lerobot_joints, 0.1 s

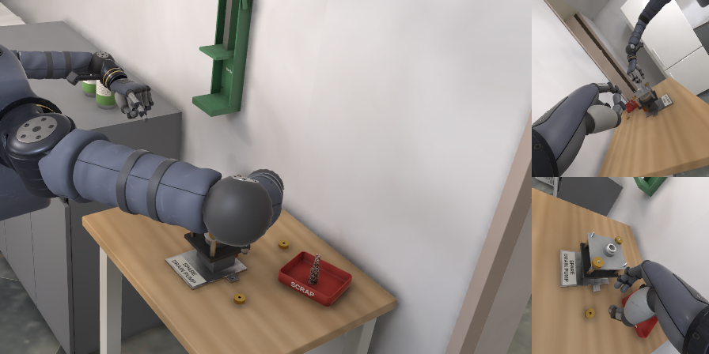R joints 111 70 -133 115 95 -29 -13, 469 -259 150, 0 0 -100, 64 77 0, 31, tips 15 24 124, 24 70 125, 6 70 126, -10 40 66, -22 39 60. L joints 41 57 -45 83 142 -72 -88, 501 222 200, 3 -64 -77, -3 77 -64, 0, tips 32 -78 95, 29 -109 121, 6 -40 64, -10 -38 59, -22 -37 55. Torso joints 791. Camera -302 -1082 958, 61 62 -50, 76 -64 12
{"right_j1.pos": 110.6, "right_j2.pos": 69.7, "right_j3.pos": -133.0, "right_j4.pos": 115.1, "right_j5.pos": 94.5, "right_j6.pos": -28.9, "right_j7.pos": -12.8, "right_grip.pos": 32, "right_thumb_x.pos": 15.0, "right_thumb_y.pos": 23.8, "right_thumb_z.pos": 124.2, "right_index_x.pos": 23.6, "right_index_y.pos": 69.6, "right_index_z.pos": 125.1, "right_middle_x.pos": 6.2, "right_middle_y.pos": 70.1, "right_middle_z.pos": 125.5, "right_ring_x.pos": -9.8, "right_ring_y.pos": 40.0, "right_ring_z.pos": 66.0, "right_little_x.pos": -21.6, "right_little_y.pos": 38.7, "right_little_z.pos": 59.6, "left_j1.pos": 40.5, "left_j2.pos": 57.1, "left_j3.pos": -44.9, "left_j4.pos": 82.7, "left_j5.pos": 142.4, "left_j6.pos": -71.6, "left_j7.pos": -88.3, "left_grip.pos": 0, "left_thumb_x.pos": 32.4, "left_thumb_y.pos": -78.0, "left_thumb_z.pos": 94.7, "left_index_x.pos": 29.1, "left_index_y.pos": -109.4, "left_index_z.pos": 121.0, "left_middle_x.pos": 5.7, "left_middle_y.pos": -40.4, "left_middle_z.pos": 63.8, "left_ring_x.pos": -9.6, "left_ring_y.pos": -37.6, "left_ring_z.pos": 59.2, "left_little_x.pos": -21.5, "left_little_y.pos": -37.5, "left_little_z.pos": 54.7, "t1.pos": 791.2}

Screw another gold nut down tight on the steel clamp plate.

{"right_j1.pos": 99.7, "right_j2.pos": 70.5, "right_j3.pos": -121.9, "right_j4.pos": 109.5, "right_j5.pos": 110.2, "right_j6.pos": -35.4, "right_j7.pos": -40.5, "right_grip.pos": 33, "right_thumb_x.pos": 14.9, "right_thumb_y.pos": 23.6, "right_thumb_z.pos": 124.2, "right_index_x.pos": 23.6, "right_index_y.pos": 69.1, "right_index_z.pos": 125.1, "right_middle_x.pos": 6.1, "right_middle_y.pos": 69.8, "right_middle_z.pos": 125.6, "right_ring_x.pos": -9.9, "right_ring_y.pos": 40.0, "right_ring_z.pos": 65.8, "right_little_x.pos": -21.4, "right_little_y.pos": 38.7, "right_little_z.pos": 59.6, "left_j1.pos": 40.5, "left_j2.pos": 57.0, "left_j3.pos": -44.9, "left_j4.pos": 82.6, "left_j5.pos": 142.4, "left_j6.pos": -71.7, "left_j7.pos": -88.4, "left_grip.pos": 0, "left_thumb_x.pos": 32.6, "left_thumb_y.pos": -78.7, "left_thumb_z.pos": 94.0, "left_index_x.pos": 29.0, "left_index_y.pos": -109.9, "left_index_z.pos": 121.9, "left_middle_x.pos": 5.7, "left_middle_y.pos": -40.4, "left_middle_z.pos": 63.7, "left_ring_x.pos": -9.6, "left_ring_y.pos": -37.7, "left_ring_z.pos": 59.0, "left_little_x.pos": -21.3, "left_little_y.pos": -37.5, "left_little_z.pos": 54.7, "t1.pos": 792.0}
